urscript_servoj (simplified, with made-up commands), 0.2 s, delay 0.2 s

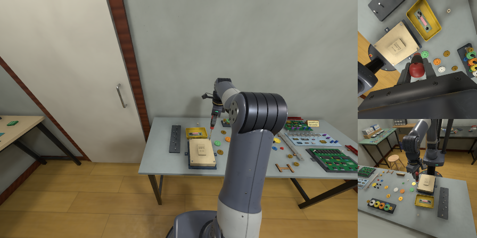R joints 6 36 62 0 82 -77, 580 -50 1034, 0 0 -100, 95 -31 0, 32. Torso joints 469. Base. Camera 27 155 1505, 77 1 -64, 2 -100 0
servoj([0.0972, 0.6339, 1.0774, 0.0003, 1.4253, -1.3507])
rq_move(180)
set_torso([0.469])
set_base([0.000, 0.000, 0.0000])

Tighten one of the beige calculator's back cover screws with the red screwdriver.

servoj([0.0947, 0.6338, 1.0951, -0.0027, 1.4082, -1.8842])
rq_move(201)
set_base([0.000, 0.000, 0.0001])
